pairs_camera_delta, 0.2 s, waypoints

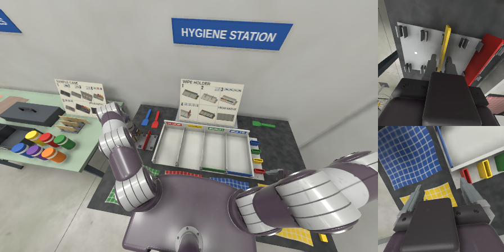R 436 306 688, -40 40 82, 36 -76 54, 92. L -408 90 966, 1 59 81, 99 12 -10, 25. Base. Camera 873, 0 -58 -82

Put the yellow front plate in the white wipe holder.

R: position x=+0 y=+0 z=+0 | L: position x=+0 y=+4 z=+7 rotation rx=+0.3 ry=-0.1 rz=+0.1 | base forward=+0 left=+0 turn_left=+0.0
